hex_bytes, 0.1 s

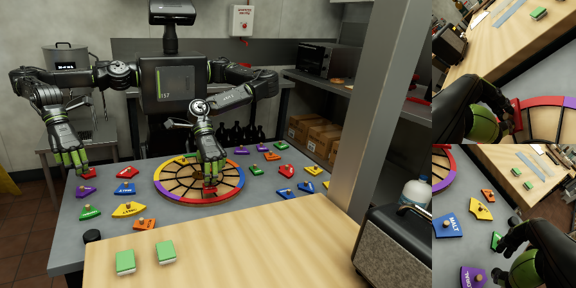R -388 423 693, 4 100 -3, 65 -5 -76, 22, tips 15 28 124, 24 65 125, 6 65 125, -10 40 66, -21 39 60. L -11 460 704, 6 98 -17, -39 18 90, 3, tips 15 -35 124, 23 -55 125, 6 -52 125, -10 -43 56, -22 -42 51. Base. Camera 522, 1 43 90, 100 -3 0

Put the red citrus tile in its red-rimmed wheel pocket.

800800800800800800C4480080080080080080080080080080080080080080080080380E81A8218087F4FFF800800800800800800800800800800800800800800800800800800
